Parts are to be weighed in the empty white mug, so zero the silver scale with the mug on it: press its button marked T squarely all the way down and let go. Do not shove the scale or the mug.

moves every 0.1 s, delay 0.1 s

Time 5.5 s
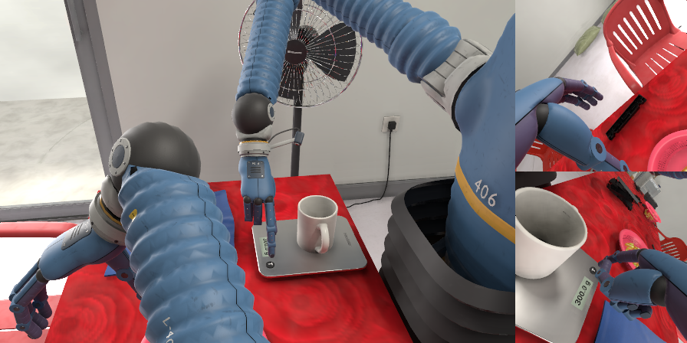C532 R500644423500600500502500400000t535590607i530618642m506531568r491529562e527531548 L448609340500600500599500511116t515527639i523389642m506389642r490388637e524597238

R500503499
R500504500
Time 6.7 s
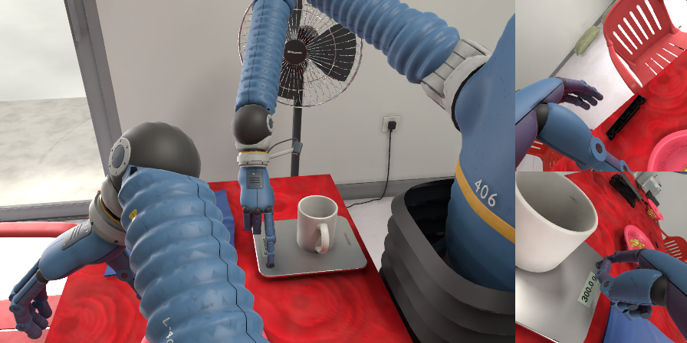C532 R500651423500600500502500400000t535590607i530618642m506531568r491529562e524533546 L448609340500600500599500511116t515527639i523389642m506389642r490388637e524597238

R501505500
R501498500
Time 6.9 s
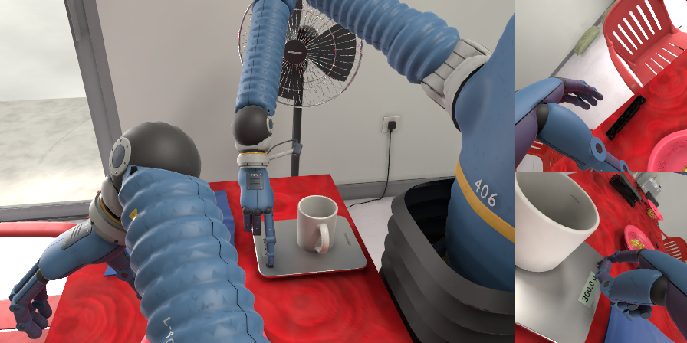C532 R500651423500600499502499400000t535590607i530619642m506531568r491529562e524534547 L448609340500600500599500511116t515527639i523389642m506389642r490388637e524597238

Ri499500500
hold
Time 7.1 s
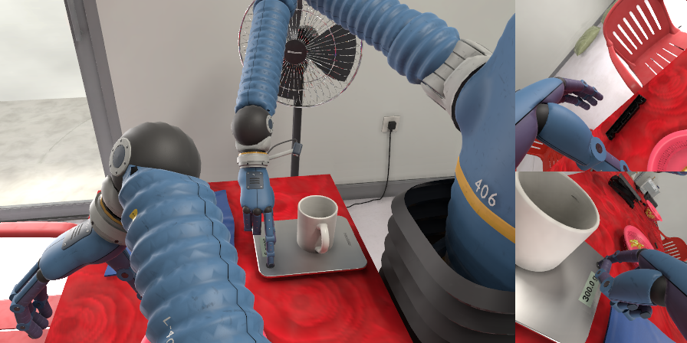C532 R500651423500600499502499400000t535590607i530619642m506531568r491529562e524534547 L448609340500600500599500511116t515527639i523389642m506389642r490388637e524597238

hold
hold
